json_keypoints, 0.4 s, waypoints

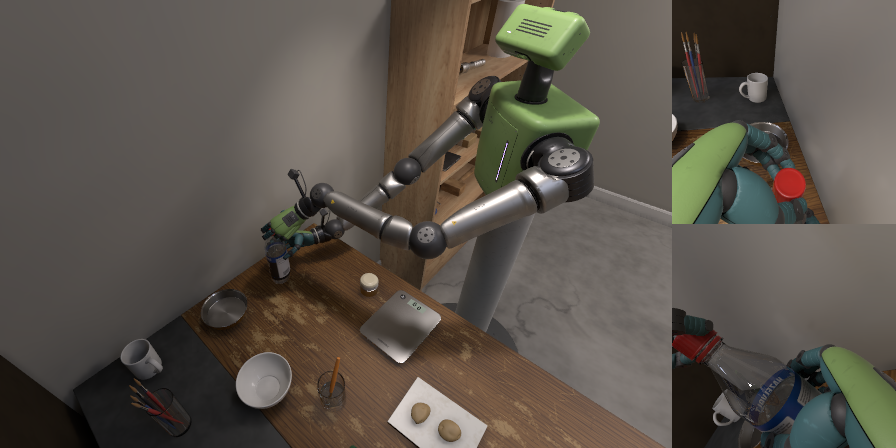R 788 17 124, 59 81 -7, 81 -59 1, 61, tips 16 18 124, 21 93 125, 5 94 125, -12 94 122, -27 91 109. L 795 17 239, 46 -48 -74, -71 -70 1, 27, tips 19 -25 124, 23 -66 125, 5 -66 124, -10 -42 56, -22 -42 51. Camera 621 888 1012, -3 -75 -67, -100 8 -5
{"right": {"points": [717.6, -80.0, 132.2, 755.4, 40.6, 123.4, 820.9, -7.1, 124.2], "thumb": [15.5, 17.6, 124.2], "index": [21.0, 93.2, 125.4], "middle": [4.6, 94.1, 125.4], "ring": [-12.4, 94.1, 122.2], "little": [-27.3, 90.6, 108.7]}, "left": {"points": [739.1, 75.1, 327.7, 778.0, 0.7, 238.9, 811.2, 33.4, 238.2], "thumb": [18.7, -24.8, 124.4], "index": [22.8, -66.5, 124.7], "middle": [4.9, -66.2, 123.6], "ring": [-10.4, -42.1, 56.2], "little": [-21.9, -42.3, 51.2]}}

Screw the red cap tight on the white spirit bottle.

{"right": {"points": [717.7, -80.3, 132.3, 760.3, 36.5, 123.7, 814.7, -2.6, 124.3], "thumb": [16.9, 52.6, 113.2], "index": [20.0, 71.1, 125.3], "middle": [4.0, 82.5, 124.5], "ring": [-12.4, 91.8, 122.5], "little": [-27.2, 89.0, 109.1]}, "left": {"points": [741.0, 77.6, 329.2, 782.2, 5.4, 241.0, 806.4, 27.2, 240.5], "thumb": [17.4, -61.2, 108.9], "index": [21.1, -49.5, 119.8], "middle": [5.2, -51.8, 118.3], "ring": [-10.4, -43.0, 55.7], "little": [-21.3, -41.4, 51.5]}}
